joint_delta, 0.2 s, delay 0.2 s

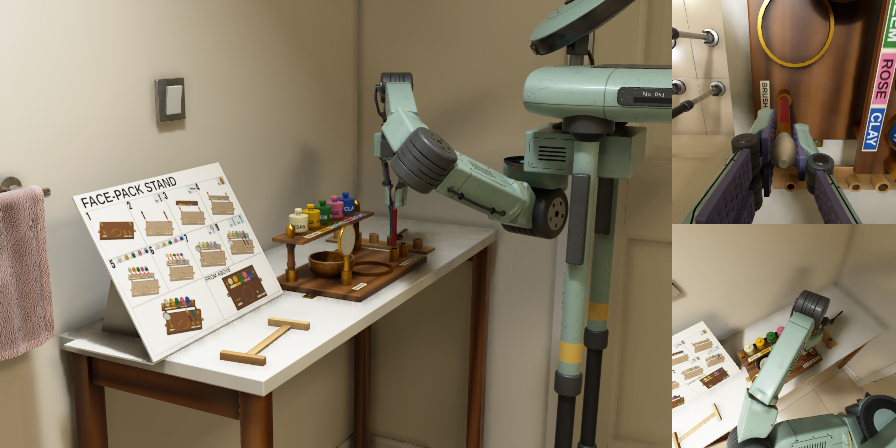R joints -73 109 56 125 54 104 28, 535 16 962, 0 0 -100, 100 -2 0, 15. Torso joints 543. Base. Camera -208 1742 1324, 45 -87 -22, -89 -46 0

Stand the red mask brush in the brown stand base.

R501495507502502498501493 B500500500
